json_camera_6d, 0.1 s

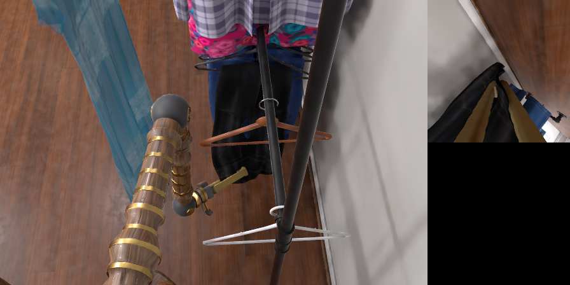R 123 134 2140, 77 -39 51, -50 12 86, 3. Camera 2142, -5 -53 -85
{"arm": {"position": [0.123, 0.134, 2.140], "rotation": [0.392, 0.914, 0.104, -0.505, 0.120, 0.855], "gripper": 0.003}}

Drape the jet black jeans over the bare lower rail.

{"arm": {"position": [0.117, 0.180, 2.167], "rotation": [0.315, 0.949, -0.022, -0.593, 0.215, 0.776], "gripper": 0.000}}
